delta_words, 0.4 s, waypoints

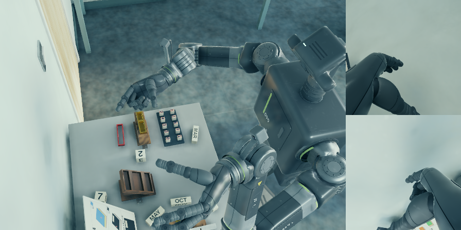R -80 827 594, -18 -14 -97, -92 37 12, 72, tips 15 -12 123, 15 105 124, 6 43 75, -10 40 66, -21 39 60. L -2 603 243, -99 -11 1, 1 8 100, 96, tips 15 12 123, 21 -106 124, 4 -106 125, -13 -107 122, -28 -104 102. Base. Camera 1354, 3 82 56, 100 -3 0

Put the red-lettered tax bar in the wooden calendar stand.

R right 78 down 27 near 58 tipnear 13 ccw 23 tipright 12 close 1t500500500i500500500m500500500r499500500l501500500 L right 0 B500500500
